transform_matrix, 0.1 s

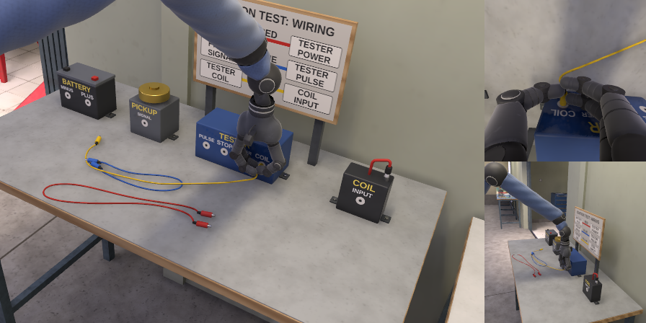R 279 -1048 49, 5 -4 -100, 69 73 1, 0, tips 0 -12 159, 15 1 160, -15 11 161. Base. Camera -716 -642 778, 79 -29 -55, -30 -95 8
matrix: -0.725 0.687 0.048 0.279 0.686 0.727 -0.036 -1.048 -0.060 0.007 -0.998 0.049; gripper: 0.000; thumb: 0.000 -0.012 0.159; index: 0.015 0.001 0.160; middle: -0.015 0.011 0.161
base: 0.000 0.000 0.000

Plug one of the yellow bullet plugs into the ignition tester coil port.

matrix: -0.724 0.688 0.049 0.280 0.687 0.726 -0.038 -1.050 -0.062 0.006 -0.998 0.049; thumb: 0.000 -0.012 0.156; index: 0.015 0.007 0.159; middle: -0.015 0.010 0.158
base: 0.000 0.000 0.001
